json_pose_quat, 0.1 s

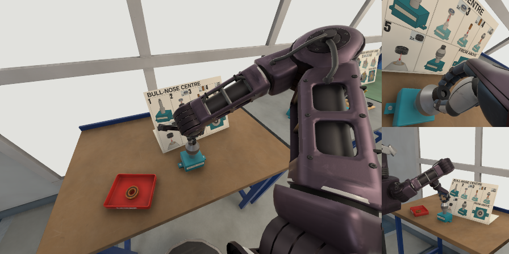R 440 -153 157, 0 1 -100, 84 -55 -1, 23, tips 12 21 104, 20 56 105, 6 59 105, -8 35 47, -18 35 43. Base. Camera 130 -31 526, 69 -26 -67, -36 -93 0
{"arm": {"position": [0.440, -0.153, 0.157], "rotation": [0.004, -0.879, -0.476, -0.001], "gripper": 0.023, "thumb": [0.012, 0.021, 0.104], "index": [0.020, 0.056, 0.105], "middle": [0.006, 0.059, 0.105], "ring": [-0.008, 0.035, 0.047], "little": [-0.018, 0.035, 0.043]}, "base": [0.000, 0.000, 0.000]}

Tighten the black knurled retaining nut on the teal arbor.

{"arm": {"position": [0.439, -0.154, 0.158], "rotation": [-0.001, -0.940, -0.340, -0.001], "gripper": 0.008, "thumb": [0.016, 0.034, 0.101], "index": [0.019, 0.049, 0.103], "middle": [0.005, 0.048, 0.102], "ring": [-0.009, 0.036, 0.047]}}
